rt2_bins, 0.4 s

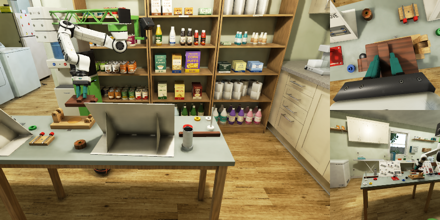R 347 -482 182, 17 -45 -88, -93 -36 0, 30. Base. Camera 1252 -1297 601, -35 83 -43, 92 38 -1

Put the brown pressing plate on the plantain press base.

0 102 118 90 130 129 129 255 128 128 128
